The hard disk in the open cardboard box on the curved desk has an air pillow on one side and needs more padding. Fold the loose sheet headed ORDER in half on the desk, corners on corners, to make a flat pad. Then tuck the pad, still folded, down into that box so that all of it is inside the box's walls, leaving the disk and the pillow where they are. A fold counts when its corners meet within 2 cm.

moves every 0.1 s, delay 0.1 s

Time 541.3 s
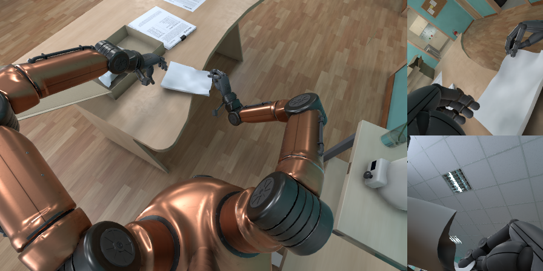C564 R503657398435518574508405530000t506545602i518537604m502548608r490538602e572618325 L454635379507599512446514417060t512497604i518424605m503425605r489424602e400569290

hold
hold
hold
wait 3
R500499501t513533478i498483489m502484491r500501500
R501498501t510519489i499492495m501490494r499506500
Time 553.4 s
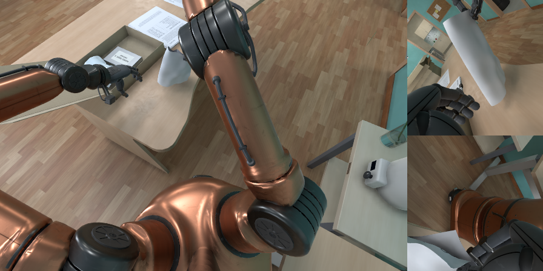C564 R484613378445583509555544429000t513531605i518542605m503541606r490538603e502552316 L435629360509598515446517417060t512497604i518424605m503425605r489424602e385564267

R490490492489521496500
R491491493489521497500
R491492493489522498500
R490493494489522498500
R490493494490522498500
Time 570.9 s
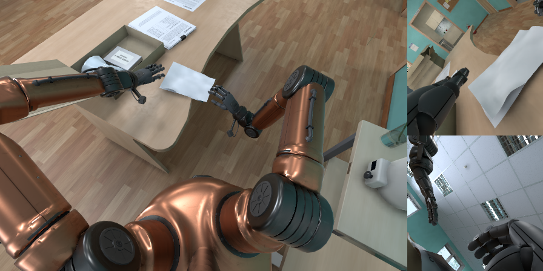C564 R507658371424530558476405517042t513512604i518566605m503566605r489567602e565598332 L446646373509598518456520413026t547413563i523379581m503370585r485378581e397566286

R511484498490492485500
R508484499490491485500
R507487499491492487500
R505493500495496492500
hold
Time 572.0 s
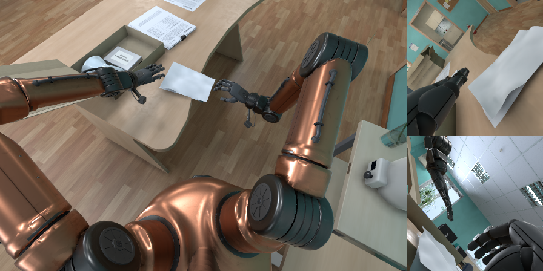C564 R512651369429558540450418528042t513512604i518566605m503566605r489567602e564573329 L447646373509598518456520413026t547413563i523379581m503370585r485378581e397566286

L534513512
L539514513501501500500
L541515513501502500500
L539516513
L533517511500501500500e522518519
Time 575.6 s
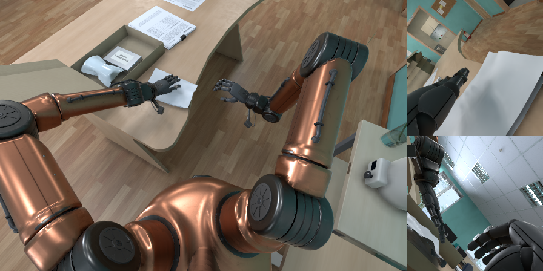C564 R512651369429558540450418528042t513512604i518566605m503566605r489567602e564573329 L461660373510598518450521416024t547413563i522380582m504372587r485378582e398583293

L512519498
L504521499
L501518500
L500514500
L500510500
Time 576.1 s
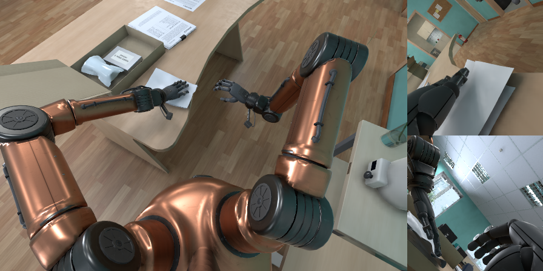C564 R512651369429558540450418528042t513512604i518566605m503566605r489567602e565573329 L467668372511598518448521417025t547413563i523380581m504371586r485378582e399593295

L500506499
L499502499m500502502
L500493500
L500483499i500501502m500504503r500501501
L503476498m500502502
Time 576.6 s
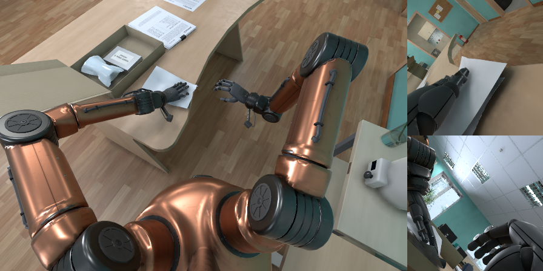C564 R512651369429558540450418528042t513512604i518566605m503566605r489567602e564573329 L467670372511598519448522417026t547413563i523379580m504369583r485378581e399595295

L507475495499501500500e504472501
L513482492499502500500m500499500
L517494489500503500500m500499499
L514509491
L508519495i500500499
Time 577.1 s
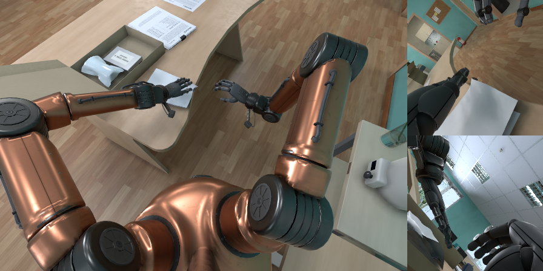C564 R512652369428558540450418528042t513512604i518566605m503566605r489567602e564573329 L472660368511598517446521418025t547413563i523380582m504371586r485378582e400586295

L503521498
L500518499
L500514499
L500511500
L500506500m500501501
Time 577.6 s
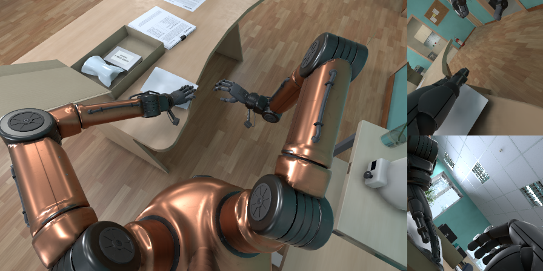C564 R512652369429558540450418528042t513512604i518566605m503566605r489567602e565573329 L474669367511598518446521419025t547413563i523379581m504371585r485378582e400596296

Li500501502
Lm500502503
Lm500503504r500502502
Li499503503
Li499503503m500504504
Li499503503m500504505r500502502
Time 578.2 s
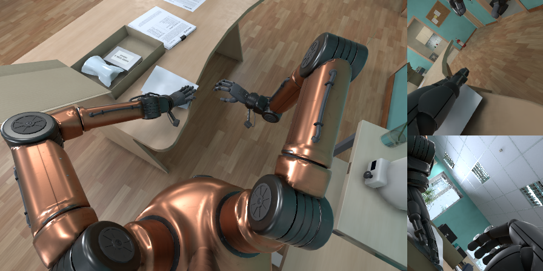C564 R512652369429558540450418528042t513512604i518566605m503566605r489567602e565573329 L475670367512597519446522419026t547413563i523379580m504370584r485378581e400599296

Lr500502503
Li500502503
hold
Lm500504505
hold
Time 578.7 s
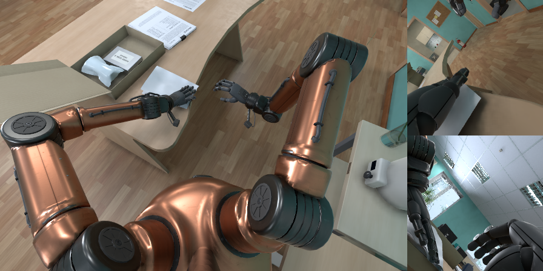C564 R512652369429558540450418528042t513512604i518566605m503566605r489567602e564573329 L475670367512597519446523419026t547413563i523379581m504370584r485378582e400599296

Lm500505505r500502501
Lm500507507
Lm500506506r500502502
Lm500504504
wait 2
Li499502501m500505505
hold
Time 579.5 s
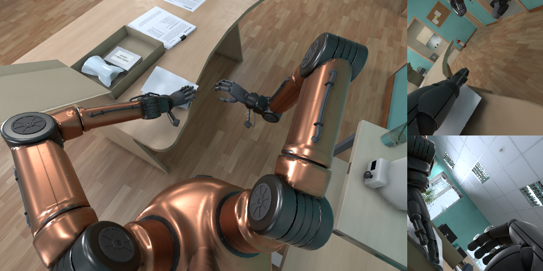C564 R512652369429558540450418528042t513512604i518566605m503566605r489567602e564573329 L475670367512597519446523419025t547413563i523380582m504370585r485378582e400599295

L499495499
L499485499m500505506r501502501
L499477499i501500500r501500500
L498473498i501499500m500499499r500498498
L491472497m500497496
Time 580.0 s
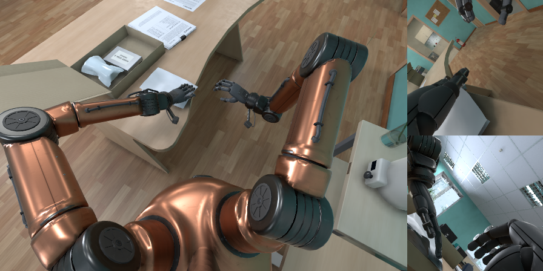C564 R512652369429558540450418528042t513512604i518566605m503566605r489567602e564573329 L474665367511598518446521419022t547413563i522381583m504375590r486380583e399592295

L481472495500499500500i500499499m500496496
L468476494500497500500e487467481
L459481492499496500500
L456484491499496500500
L455484490500497500500
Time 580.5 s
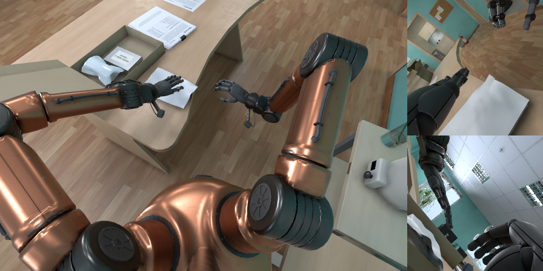C564 R512652369428558540450418528042t513512604i518566605m503566605r489567602e564573329 L461651364511598518449521417025t547413563i523380582m504371586r485378582e394576287

L455484490500497500500
L456484491500496500500
L460485492500496500500
L465487493500497500500
L478492495
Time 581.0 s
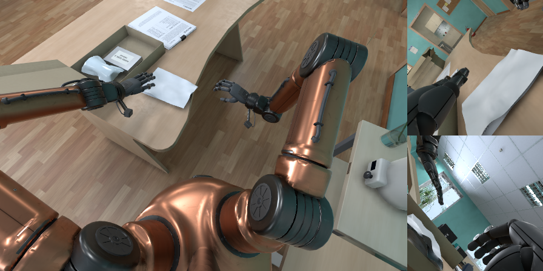C564 R512652369429558540450418528042t513512604i518566605m503566605r489567602e565573329 L437643359510598519455521413025t547413563i523380581m504371586r485378582e390560273

hold
hold
hold
R508500507 L507507507500506500500
R515501514 L514515515500513500500e527496533
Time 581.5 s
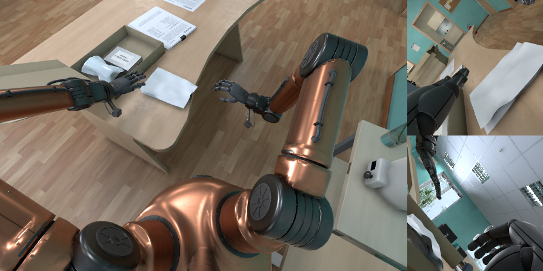C564 R512652369429558540450418528042t513512604i518566605m503566605r489567602e565573329 L432641358509598519456521413025t547413563i523380581m504371586r485378582e392555271

R520503518 L519518520500517500500e530502538
R520503518 L519519519500518500500e527511536
R520502518 L519520518500518500500e524517533
R520502518 L519521518500517501500e522522531
R520502518 L516521516500515501500e518525527
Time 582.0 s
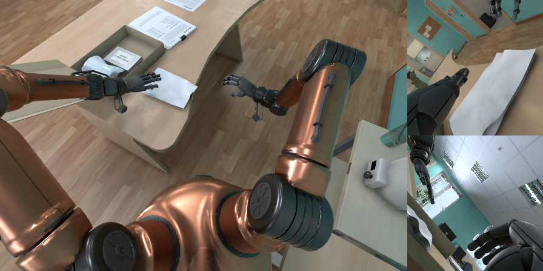C564 R522653378428558539450418528042t513512604i518566605m503566605r489567602e567577329 L441651367515598515432521430025t547413563i523380581m504371586r485378582e406559290

R520502518 L513522513500512500500e514526522
R519501517 L508521508500507500500e507522514
R517501515 L503519503
R510501509 L501517500
R503500503 L501517500
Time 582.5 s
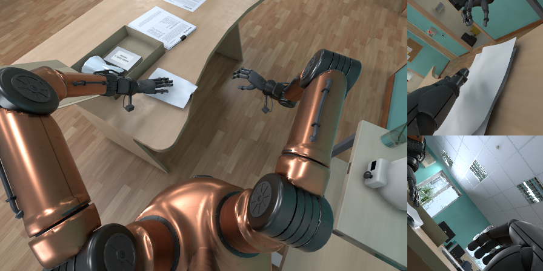C564 R532654387428558539450418528042t513512604i518566605m503566605r489567602e569584329 L447662373517598512420520444025t547413563i523380581m504371586r485378582e412571300

L501517501
L501515500
L503509497500495500500
L507504494500490500500
L510501492500487500500
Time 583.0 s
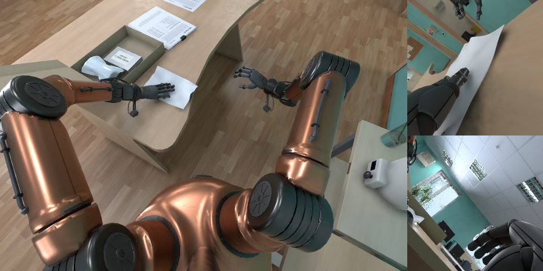C564 R533654389428558540450418528042t513512604i518566605m503566605r489567602e569584329 L448670373517598513422521441026t547413563i522379581m504369583r485378582e411577301

L511502491500486500500
L513502490499486501500m500503503
L514503489499485501500
L514503489499485501500m500505504e464556474
L512501490499484501500i501501502m500505506
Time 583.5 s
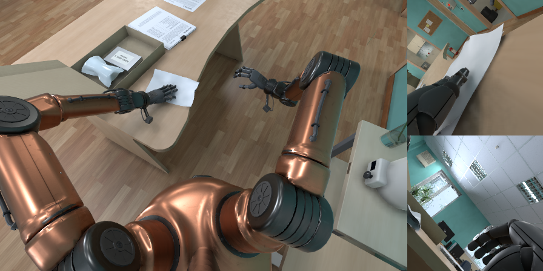C564 R533654389428558540450418528042t513512604i518566605m503566605r489567602e569584329 L454671369513598517440521423027t547413563i522379580m503368582r485377581e396586292

L515501492499483501500m500506507r501502502
L515501493499482500500i501502503
L516502493499482500500m501506507
L517502493499482501500i501501501m501506507
L517502494499482501500i501501501m501506507
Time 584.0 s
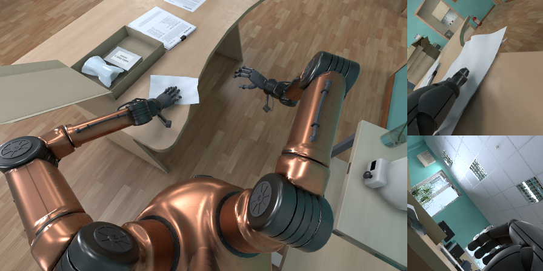C564 R533654389428558540450418528042t513512604i518566605m503566605r489567602e569584329 L462670365508598520467521408026t547413563i522379581m503370584r485378582e391611285

L517502495499482501500m501507507r500500501
L518502495499482501500m501507507
L519503496499482500500m501507507r499500500
L518503497499482500500m501507507r500499499e527507520
L518502497499482500500i500501500m501507508r500498498e529499523
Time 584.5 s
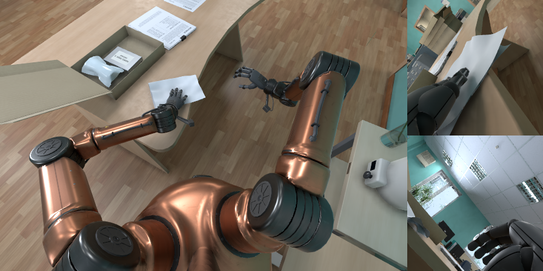C564 R533654389429558540450418528042t513512604i518566605m503566605r489567602e569584329 L470670363500598522500522402025t547413563i523380582m503370584r485378582e401621291

L517502498498482500500e531494524
L517502499498482500500m501507508e532492523
L516503499499483500500e533491521
L516503500499484500500i500499500m501508508e533491519
L515502500499484500500e531491516
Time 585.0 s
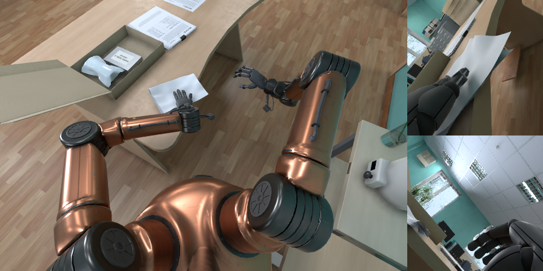C564 R533654389429558540450418528042t513512604i518566605m503566605r489567602e569584329 L478670362494598521530522407025t547413563i523381582m504370584r485378581e417618303

L514502501498484500500e531491514
L513502501498485499500m500509509e530491512
L512502501499486499500i499500500e529492510
L511502501499487499500e528490509
L510502501499488499500e525491507
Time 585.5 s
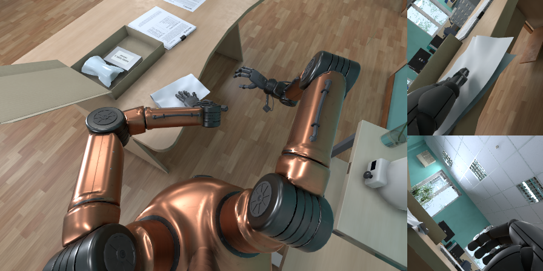C564 R533654389429558540450418528042t513512604i518566605m503566605r489567602e569584329 L485670363487598518557522421025t547413563i523380582m505371585r485377581e434614310

L506502500499493499500e515494504
Lm499509509e505499501
L501502500
hold
L500503499m498509509
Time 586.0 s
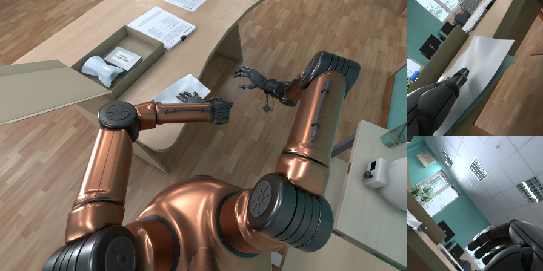C564 R533654389428558540450418528042t513512604i518566605m503566605r489567602e569584329 L487670363485597516566522428025t547413563i522379582m505371586r485377581e440611312

L496503498
L492502497e492494500
L489503497e490491500
L490501497e490490500
L493494497m497508508e493485501
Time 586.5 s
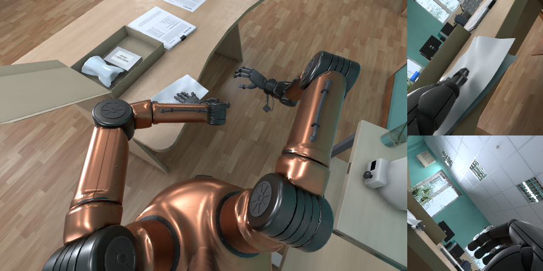C564 R533654389428558540450418528042t513512604i518566605m503566605r489567602e569584329 L484670362485597517565523428025t547413563i522379582m505372586r485377581e438608312

L497485499e499477503
L500477500m497505505e501470503
L500473500499501499500m500497497e499469502
L493472501500507500500m501494494
L484474503500514500500m502494494
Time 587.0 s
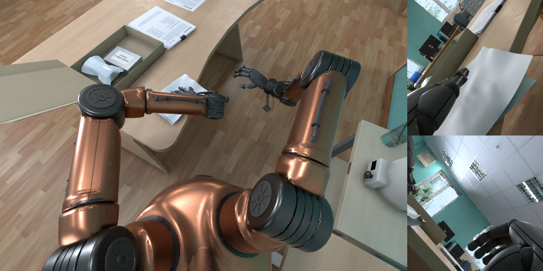C564 R533654389428558540450418528042t513512604i518566605m503566605r489567602e569584329 L483661361486598516565521427022t547413563i522379582m502378593r485377581e436595313

L475481504499521500500m501495495
L471488505500528500500
L468491505500531500500e444482472
R498499499 L467491505500531500500
R491498493499499499500 L467491505500530500500
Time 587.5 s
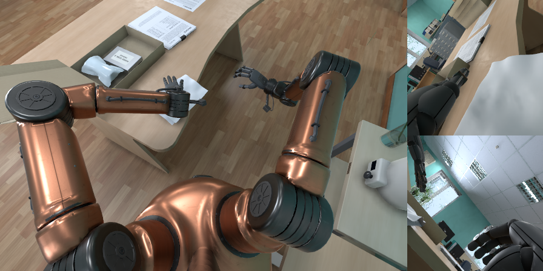C564 R533654389428558540450418528042t513512604i518566605m503566605r489567602e569584329 L468651364495598520523521405025t547413563i522379582m503371585r485377581e413583304

R484498486499498499500 L467492505500531500500
R479497482499497498500 L467492505499531500500
R478497482499497498500 L468492506499530500500
R481497484499498498500 L472492506500527499500
R485498487 L477494505500523499500
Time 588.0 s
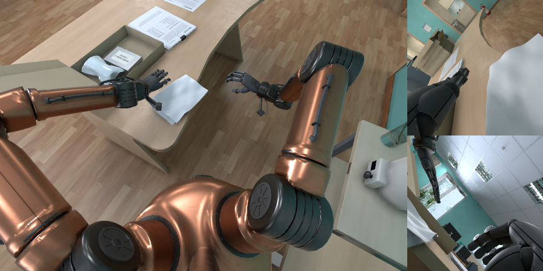C564 R524653381429560536446420527042t513512604i518566605m503566605r489567602e567578329 L451647367505598519468520407025t547413563i522379582m503371585r485377581e395571286

R487498490500498499500 L480494504500521499500
R493499494 L480492505500520499500
L479490506501519499500
L484493503500515500500
hold
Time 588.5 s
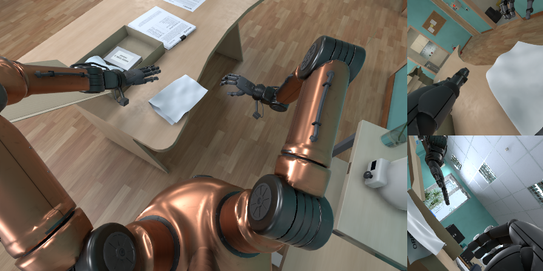C564 R519653377429561534445421527042t513512604i518566605m503566605r489567602e565575329 L439643370513598517436521426025t547413563i522379582m503371585r485377581e408553288

L499500499
hold
hold
R498500492500496500500 L502506488500501500500
R497500484500492500500 L504512476500502500500
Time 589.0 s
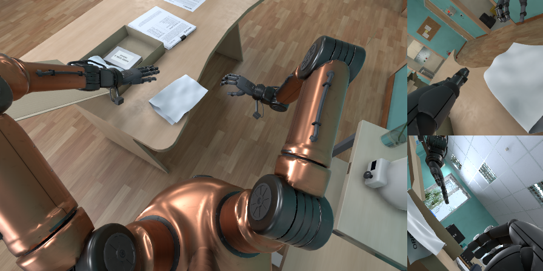C564 R519653377429561534445421526042t513512604i518566605m503566605r489567602e565575329 L439644369514598516433521428025t547413563i522379582m503371585r485377581e409553289

R496499479500490500500 L505514468500503500500
R496499479500490500500 L505516464500503500500e476507483
R496499480500490500500 L505518464500503500500e473511482
R496499482500490500500 L505518467500503500500e475515484
R498500489 L504517477e481516490
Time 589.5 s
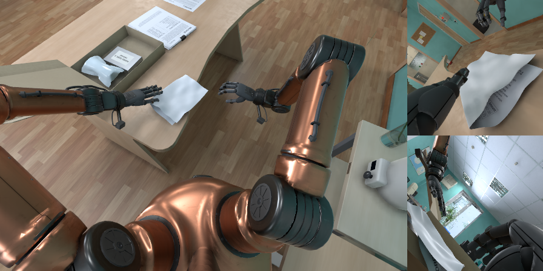C564 R517653365424561520441421516042t513512604i518566605m503566605r489567602e564574329 L442653351514598515430521432025t547413563i522379582m503371585r485377581e398556281

R500500496 L502517488e487517496
L501515496499501499500e491516500
L500513499e494515502
L499512499500500500500e495513502
L500513499
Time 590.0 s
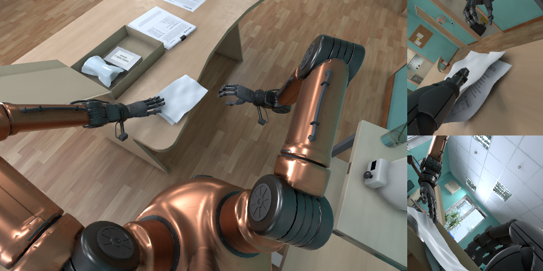C564 R517653363423561518440421514042t513512604i518566605m503566605r489567602e564574329 L443661346515598514429521433025t547413563i522379582m503371585r485377581e391565278

L500512500
L500512500
L500512500
L500512499
L500507499
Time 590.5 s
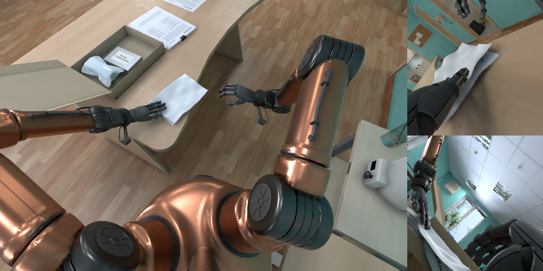C564 R517653363423561518440421514042t513512604i518566605m503566605r489567602e564574329 L443667346515598514429521433025t547413563i522379582m503371585r485377581e389572279

hold
hold
hold
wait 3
L500495500
L500490500
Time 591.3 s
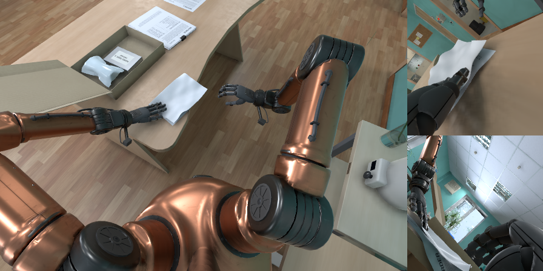C564 R517653363423561518440421514042t513512604i518566605m503566605r489567602e564574329 L443669346515598514429521433025t547413563i522379582m503371585r485377581e388574279

L500487500
L500487499
L500487500
L500486501
L498481505500501500500
